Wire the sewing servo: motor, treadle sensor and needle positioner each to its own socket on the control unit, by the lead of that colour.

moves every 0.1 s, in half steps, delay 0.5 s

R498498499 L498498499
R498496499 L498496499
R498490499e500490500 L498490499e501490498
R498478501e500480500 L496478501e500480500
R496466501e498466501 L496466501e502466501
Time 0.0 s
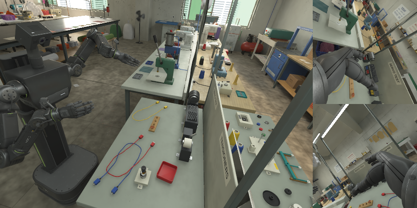C533 R423613415559498581576467444081t513490603i518589604m503590605r489590602l476588586e332679382 L473591513586521454464461415080t513510603i518411604m503411605r489410602l476412586e389570576

R496454501e498454499 L496454501e502454501
R496442499e502446499 L498442501e501444498
R498430499e509440497 L498430499e499440498
R498430499e511438497 L498430499e499438498
R498434499e507440498 L498434499e499440498
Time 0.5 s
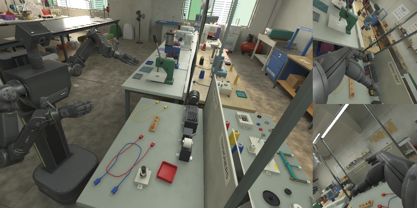C533 R423612415559498581576467444081t513490603i518589604m503590605r489590602l476588586e332678382 L474589513586521454464461415080t513510603i518411604m503411605r489410602l476412586e389569576

R498440501e502442501 L498438499e501442498
R498440501e502442501 L496440501e501442498
R498444501e498444501 L496442501e502442501
R496442499e498442501 L496442501e500442500
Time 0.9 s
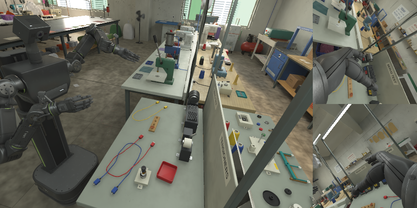C533 R423604415559498581576467444081t513490603i518589604m503590605r489590602l476588586e332670382 L473581513586521454464461415080t513510603i518411604m503411605r489410602l476412586e389561576

R496440499e500442500 L498440499e501440498
R496442499e500442500 L498440499e501442498
R498444499e500444500 L498442499e502442499
R498442499e500444500 L496442499e502444499
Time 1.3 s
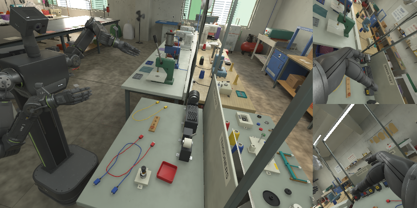C533 R423594415559498581576467444081t513490603i518589604m503590605r489590602l476588586e333661382 L474571513586521454464461415080t513510603i518411604m503411605r489410602l476412586e389552576

R498444501e500444500 L496444501e502444501
R498442501e500444500 L496442501e500442500
R498442501e500442500 L498440501e501442498
R496440499e500442500 L498440499e501440498
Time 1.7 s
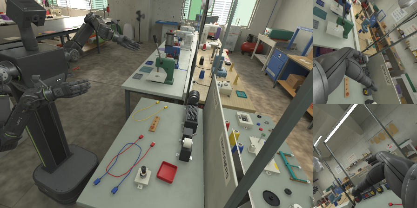C533 R423585415559498581576467444081t513490603i518589604m503590605r489590602l476588586e333652382 L474562513586521454464461415080t513510603i518411604m503411605r489410602l476412586e389542576

R496442499e500442500 L498442499e502442499
R496442499e500442500 L496442499e502442499
R498442499e500442500 L496442499e502442499
R498442501e500442500 L496440501e501442498
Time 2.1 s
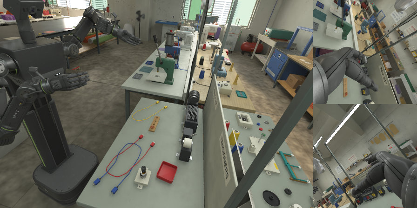C533 R423576415559498581576467444081t513490603i518589604m503590605r489590602l476588586e333643382 L473553513586521454464461415080t513510603i518411604m503411605r489410602l476412586e389534576

R498442501e500442500 L496442501e502442499
R496444501e498444501 L498444501e502442501
R496448499e493444502 L498450499e504444499
R496458499e489450503 L498458499e504450499
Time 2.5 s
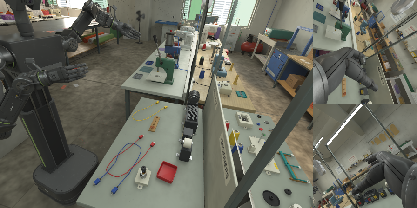C533 R423567415559498581576467444081t513490603i518589604m503590605r489590602l476588586e333634382 L474544513586521454464461415080t513510603i518411604m503411605r489410602l476412586e389525576

R498470499e491462502 L496468499e504462499
R498482499
hold
hold
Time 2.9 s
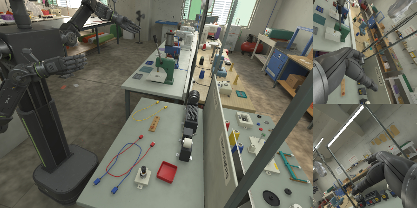C533 R423558415559498581576467444081t513490603i518589604m503590605r489590602l476588586e333625382 L473535513586521454464461415080t513510603i518411604m503411605r489410602l476412586e389516576

hold
hold
L496498501t500495501i500505501m500506500r500506500l500504502e497494497
L496500501t500489501i500511501m500511500r500511500l500508504e493488494
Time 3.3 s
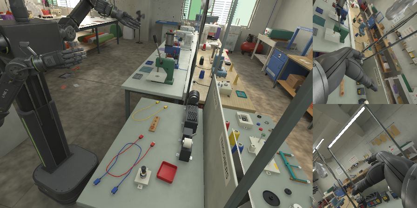C533 R423553415559498581576467444081t513490603i518589604m503590605r489590602l476588586e331619382 L473530513586521454464461415080t513510603i518411604m503411605r489410602l476412586e389509576

Lt500489501i500513501m500512500r500512500l500508504e493488494
Lt500488500i500511500m500512500r500512500l500506503
L498500499t500489500i500511500m500512500r500512500l501507502
Lt500488500i500511500m500512500r500512500l501510502
Lt500493500i500507500r500507500l500509501
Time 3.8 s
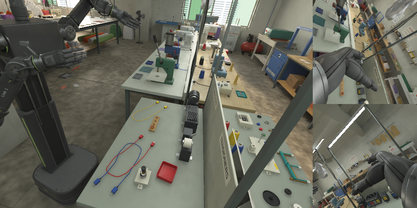C533 R423552415559498581576467444081t513490603i518589604m503590605r489590602l476588586e331618382 L474530513586521454464461415080t513509604i518413605m503412605r489411602l476413586e389509576

Lt501485498i500506499m500503499r500505500l500508500
Lt500501500i500503500m500502500r500502500l500501500
Lt500498500i500503500m500503500r500503500l500504500
L494496500t501485496i500510498m500506499
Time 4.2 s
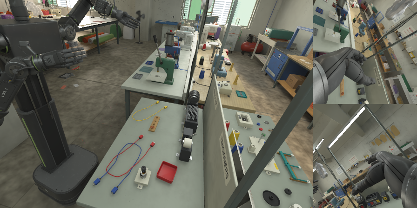C533 R423552415559498581576467444081t513490603i518589604m503590605r489590602l476588586e331618382 L473530513586521454464461415053t513494605i518428606m503428605r490428602l477423591e388507575

Lt500499500i500501500m500501500
L494496500m500500501
Lt499508502m500499501
hold
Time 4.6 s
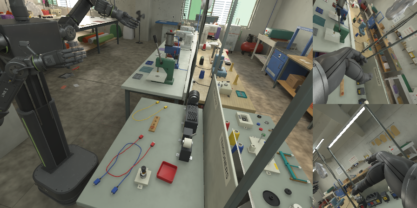C533 R423552415559498581576467444081t513490603i518589604m503590605r489590602l476588586e331618382 L474530513586521454464461415033t513482604i518437605m503435605r490436602l477433592e389507575

hold
B501501498
B506506490
B513514479
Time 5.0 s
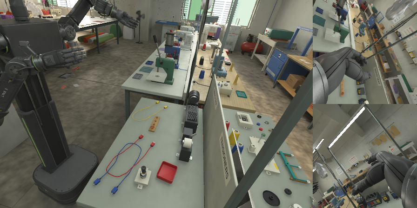C533 R423552415559498581576467444081t513490603i518589604m503590605r489590602l476588586e331618382 L473530513586521454464461415028t513480604i518440605m503438605r490438602l477436592e388507575

B520522467
B527529457
B534535447
B540539438
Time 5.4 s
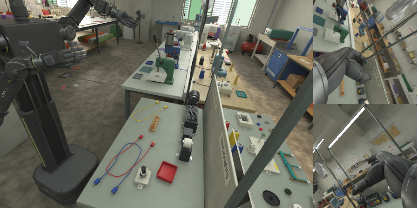C533 R423552414559498580576467443081t513490603i518589604m503590605r489590602l476588586e331618382 L473530513586521454464461415032t513483605i518439605m503438606r490438602l477436592e389507575

B544543432
B546546427
B548547424
B549547423
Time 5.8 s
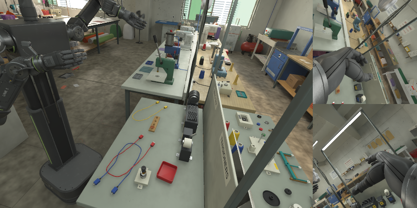C533 R427552409568498574569467436081t513490603i518589604m503590605r489590602l476588586e333618386 L488530502581521445455461419032t513483605i518439605m503438606r490438602l477436592e408507573

B549547425
B547546427
B544543432
B539539438
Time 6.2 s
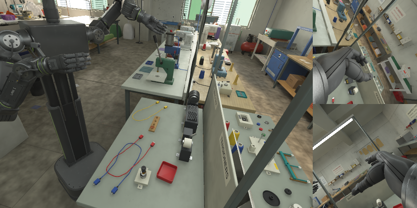C533 R437552398581498558554467423081t513490603i518589604m503590605r489590602l476588586e339618394 L516530476568521429440461430032t513483605i518439605m503438606r490438602l477436592e449507563

B534534446
B527529456
B520522467
B513514478
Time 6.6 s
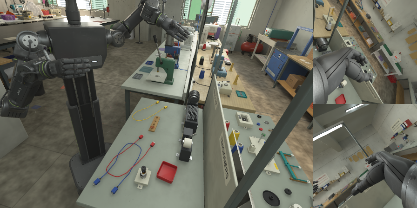C533 R444552384592498539536467413081t513490603i518589604m503590605r489590602l476588586e347618402 L538530443550521416426461446032t513483605i518439605m503438606r490438602l477436592e492507542

B507506489
hold
hold
hold
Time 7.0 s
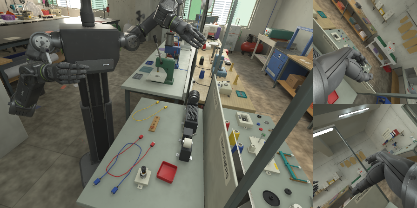C533 R446552373597498524522467408081t513490603i518589604m503590605r489590602l476588586e353618407 L548530417537521410418461457032t513483605i518439605m503438606r490438602l477436592e519507521

hold
hold
L502500501
hold
